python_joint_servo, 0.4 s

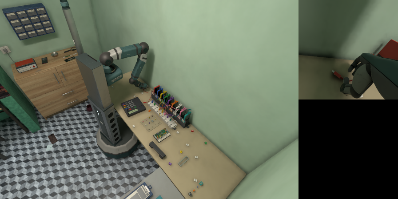R joints 20 80 127 -68 29, 398 -94 26, 22 23 -95, 73 -68 0, 10, tips 17 29 107, 17 65 108, 6 43 74. Torso joints 806. Base. Camera -541 -1028 1249, 51 46 -73, 68 -73 1
arm.servo_j([0.355, 1.397, 2.214, -1.183, 0.506])
arm.gripper.move(0.010)
arm.move_thumb(0.017, 0.029, 0.107)
arm.move_index(0.017, 0.065, 0.108)
arm.move_middle(0.006, 0.043, 0.074)
torso.move(0.806)
base.move(0.000, 0.000, 0.000)

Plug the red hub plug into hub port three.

arm.servo_j([0.344, 1.393, 2.206, -1.166, 0.486])
base.move(0.000, 0.000, 0.001)
